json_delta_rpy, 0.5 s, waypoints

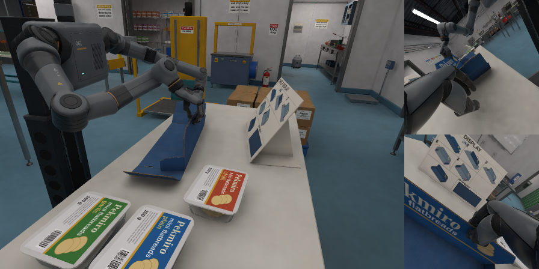R 576 -81 144, 2 0 -100, 100 -4 2, 0, tips 16 39 123, 24 52 124, 6 53 123, -13 53 120. L 498 339 33, -1 -38 -92, 4 92 -38, 22, tips 17 -28 124, 25 -66 125, 6 -66 125, -14 -66 121. Base. Camera 716 -943 476, -11 90 -42, 99 13 3

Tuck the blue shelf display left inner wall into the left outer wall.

{"right": {"position": {"x": -2.0, "y": 0.6, "z": -14.0}, "rotation": {"roll": -0.1, "pitch": 1.1, "yaw": 0.0}, "thumb": {"thumb_x": 6.0, "thumb_y": 32.0, "thumb_z": -16.8}, "index": {"index_x": -1.0, "index_y": -17.5, "index_z": -8.2}, "middle": {"middle_x": 0.0, "middle_y": -7.3, "middle_z": -3.4}, "ring": {"ring_x": 0.0, "ring_y": -3.4, "ring_z": -1.2}}, "left": {"position": {"x": -1.2, "y": -68.3, "z": 11.4}, "rotation": {"roll": -14.1, "pitch": 0.7, "yaw": -0.1}, "grip": 0.25, "thumb": {"thumb_x": 0.0, "thumb_y": 1.5, "thumb_z": 0.0}, "index": {"index_x": -0.2, "index_y": -0.2, "index_z": 0.0}, "middle": {"middle_x": 0.0, "middle_y": -2.0, "middle_z": 0.0}, "ring": {"ring_x": 0.2, "ring_y": -0.2, "ring_z": 0.0}}}
